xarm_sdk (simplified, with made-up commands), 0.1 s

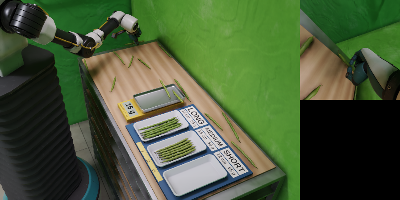R 683 -196 38, 31 -26 -91, 65 76 0, 0, tips 17 35 106, 19 56 108, 7 44 68, -10 41 60, -21 40 55. Base. Camera -656 -1059 966, 66 38 -65, 50 -86 0
arm.set_servo_cartesian([682.7, -196.0, 38.3, -180.0, 23.8, 139.3])
arm.set_gripper_position(0)
arm.move_thumb(17.3, 35.3, 106.0)
arm.move_index(18.5, 56.2, 107.9)
arm.move_middle(6.8, 43.9, 68.4)
arm.move_ring(-9.7, 41.0, 60.4)
arm.move_little(-21.4, 40.3, 54.9)
base.move(0.0, 0.0, 0.0)

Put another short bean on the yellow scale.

arm.set_servo_cartesian([669.6, -210.2, 41.1, -179.8, 24.2, 136.4])
arm.move_thumb(17.4, 37.1, 104.6)
arm.move_index(18.7, 54.2, 106.6)
arm.move_middle(6.7, 43.9, 68.6)
arm.move_ring(-9.8, 40.8, 60.6)
arm.move_little(-21.0, 40.0, 55.1)
base.move(-0.1, -0.1, 0.0)
